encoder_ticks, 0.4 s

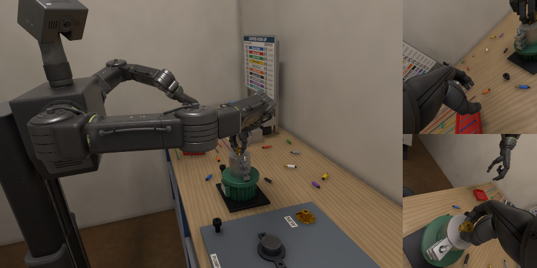R joints 88 16 -94 59 126 -72 -75, 563 -5 193, 0 0 -100, -34 94 0, 21, tips 14 24 104, 20 57 105, 5 57 105, -9 35 47, -18 35 43. L joints 122 76 -124 133 61 -64 65, 452 271 240, 0 0 -100, -100 0 0, 38, tips 12 -14 104, 20 -65 106, 6 -65 106, -9 -34 55, -18 -33 50. Torso joints 832. Base. Camera 285 -818 604, 17 91 -37, 97 -22 -9
3047,2233,975,2720,3485,1227,1200,21,14,24,104,20,57,105,5,57,105,-9,35,47,-18,35,43,3441,2914,638,3566,2737,1318,2786,38,12,-14,104,20,-65,106,6,-65,106,-9,-34,55,-18,-33,50,832,0,0,2048

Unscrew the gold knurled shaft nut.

3047,2231,979,2717,3488,1221,1195,6,10,39,99,19,49,103,5,50,102,-9,35,47,-18,35,43,3442,2916,638,3568,2736,1318,2785,38,12,-14,104,20,-65,106,6,-65,106,-9,-34,55,-18,-33,49,832,0,0,2048
